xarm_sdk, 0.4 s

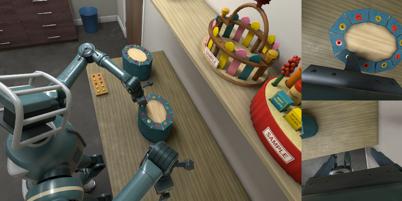R 385 -288 413, 0 0 -100, 0 -100 0, 110. L 515 188 176, 34 0 -94, 0 -100 0, 0. Base. Camera 263 -437 1080, 26 56 -79, 94 -33 7
right.set_servo_cartesian([384.7, -287.9, 412.9, -180.0, 0.0, 0.0])
right.set_gripper_position(850)
left.set_servo_cartesian([514.9, 187.6, 175.9, 179.8, -19.6, 0.3])
left.set_gripper_position(0)
base.move(0.0, 0.0, 0.0)

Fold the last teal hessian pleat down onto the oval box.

right.set_servo_cartesian([384.9, -287.8, 413.0, -180.0, 0.0, 0.0])
left.set_servo_cartesian([514.2, 188.4, 184.9, 179.9, -19.8, 0.8])
left.set_gripper_position(201)
base.move(0.2, -0.1, 0.0)
